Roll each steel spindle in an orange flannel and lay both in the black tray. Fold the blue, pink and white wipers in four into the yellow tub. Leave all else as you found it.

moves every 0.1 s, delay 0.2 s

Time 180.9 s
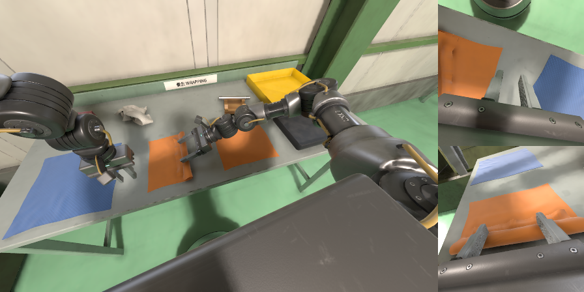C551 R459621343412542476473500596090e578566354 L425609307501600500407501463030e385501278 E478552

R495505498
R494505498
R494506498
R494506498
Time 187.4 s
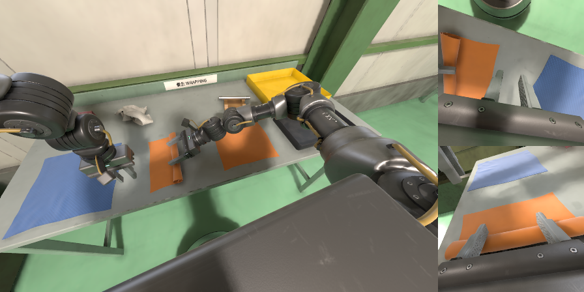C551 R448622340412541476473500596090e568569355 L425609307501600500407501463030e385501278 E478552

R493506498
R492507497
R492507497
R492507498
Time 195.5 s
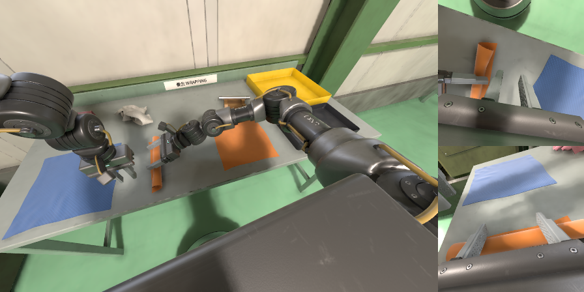C551 R429621335412542477474500597090e551572355 L425609307501600500407501463030e385501278 E478552

hold
hold
hold
R500501500499499500500
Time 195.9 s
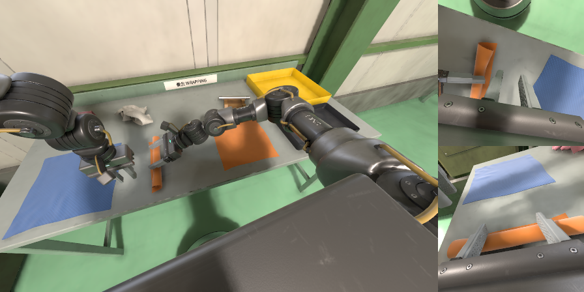C551 R431621335412542477474500597090e552572355 L425609307501600500407501463030e385501278 E478552

R501502500499499499500
R501503500
R501503500
R500504499
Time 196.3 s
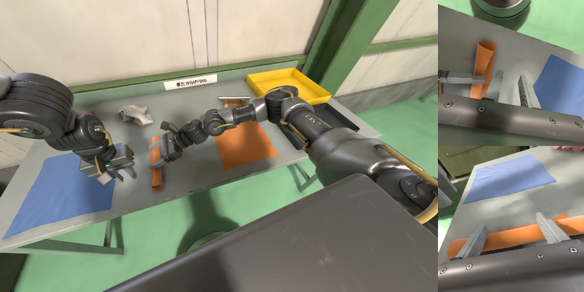C551 R431621335413542475473500596090e552572355 L425609307501600500407501463030e385501278 E478552

R498504499
R495505498
R492506497
R490507497
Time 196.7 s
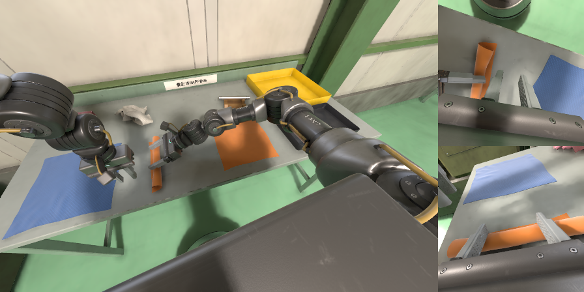C551 R430621335413542475473500596090e551572355 L425609307501600500407501463030e385501278 E478552

R490508497
R490508497
R492508497
R493508498
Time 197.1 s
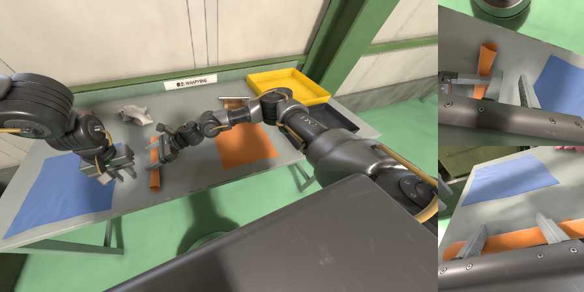C551 R426622334413542475473500596090e547574354 L425609307501600500407501463030e385501278 E478552

R494507499
R497506499
hold
hold
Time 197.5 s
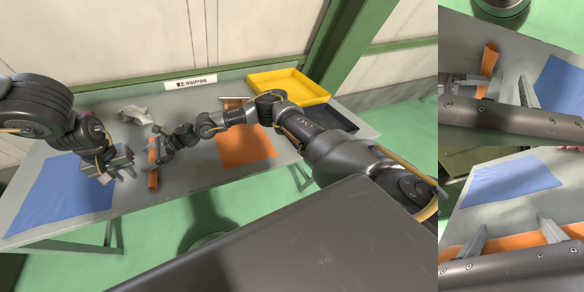C551 R423623333413542475473500596090e543574354 L425609307501600500407501463030e385501278 E478552

R499496500498502498500 L498500500500499500500
R497487500497504496500 L495499498500498500500e492505497
R499480501495508493500 L493498497500497500500e488507495
R503479502494511491497 L492498495500496500500e487506494
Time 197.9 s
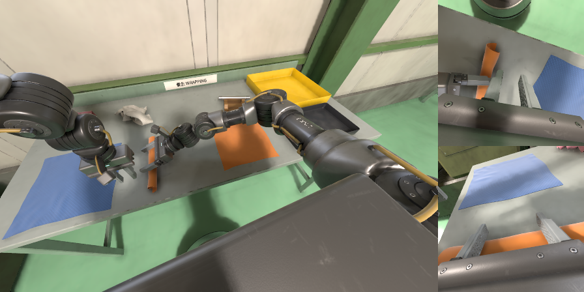C551 R422623333413543476474501597090e543574353 L425609307500600500407500463030e385501278 E478552

R506484503493513490500 L491498495500496500500e490503493
R506491504492513490500 L492497495500496500500
R506497503492513489496 L491497496500495500500
R506498503493513489492 L491498496500495500500
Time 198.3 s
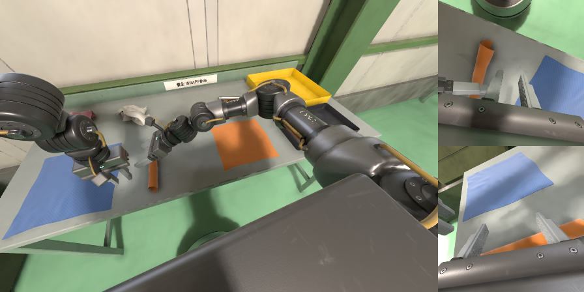C551 R423615334415551485489511599087e543566355 L422609305501600500409501458030e380503276 E478552

R506498502493513490500 L491498495500496500500
R507498503492514490496 L491498495500496500500
R507497503492513489500 L491498496500496501500
R507497503493513489497 L491498496500496501500e491504493
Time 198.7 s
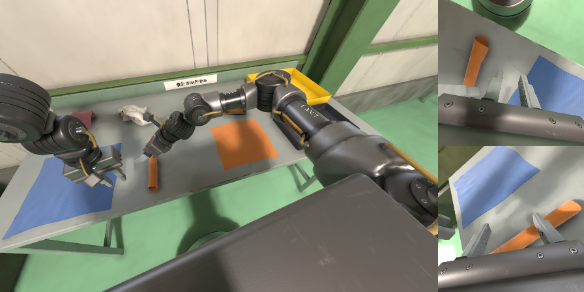C551 R426614335422562494510523597079e540560356 L418608303501600500412501452030e377503272 E478552

R507498503493513490500 L491498495500496500500
R507498502492513490496 L491498495500495500500
R507497502492513489500 L491497495500495500500
R508497502493513489496 L492497496500496500500
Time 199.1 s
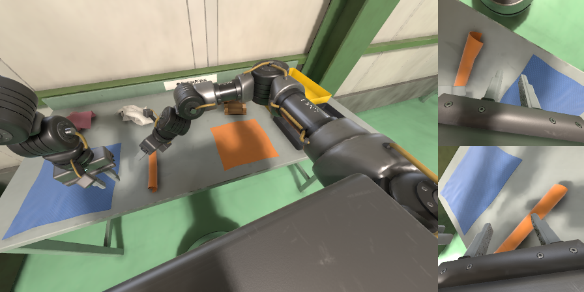C551 R429613336431573501532530590072e535553355 L414607302500600500415500447030e373504269 E478552

R507497501493513489500 L492498496500496500500
R507497501493514489496 L491498496500496500500e491504492
R507498501492514490500 L491498495500495500500e491505491
R506499501492513490497 L491498495500495500500
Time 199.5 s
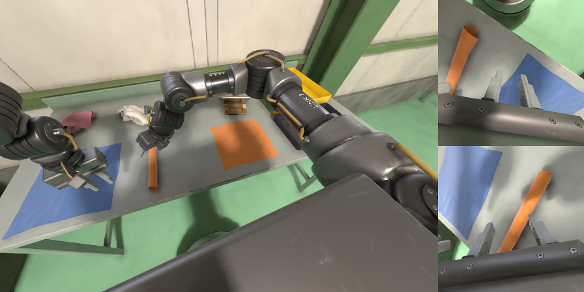C551 R432612337444583504553533578064e529546353 L411606300500600500419500442030e370504265 E478552

R504502500492513490500 L491497496500496500500
R501505498493513489497 L491497496500496500500
R499508497493513489500 L491498496500496500500
R497508497493513489497 L491498495500496500500e492506492
